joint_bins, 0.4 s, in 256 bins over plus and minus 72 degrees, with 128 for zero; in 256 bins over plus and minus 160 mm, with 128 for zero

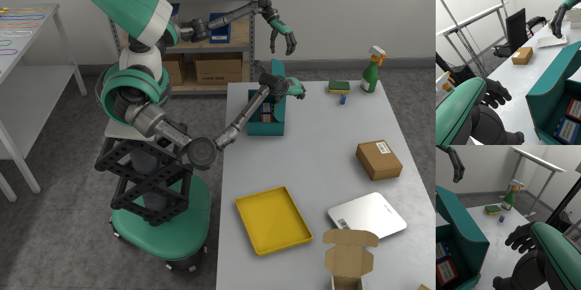R joints 71 32 -51 94 69 -65 21, 581 -8 997, -4 34 -94, 83 54 16, 57, tips 15 11 124, 21 83 126, 4 83 125, -12 83 121, -27 86 109. L joints 54 54 -20 81 93 -79 -20, 579 319 997, -4 -35 -94, -83 54 -16, 57, tips 15 -11 125, 21 -83 126, 4 -83 126, -13 -83 122, -28 -86 109. Torso joints 225. Base. Camera 440 -1217 1917, -8 71 -70, 100 5 -6

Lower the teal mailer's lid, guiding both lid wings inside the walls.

129 124 118 131 112 143 93 151 128 128 128 128 128 128 128 128 128 128 128 128 128 128 128 116 126 132 144 123 146 87 152 128 128 128 128 128 128 128 128 128 128 128 128 128 128 128 128 128 128 128
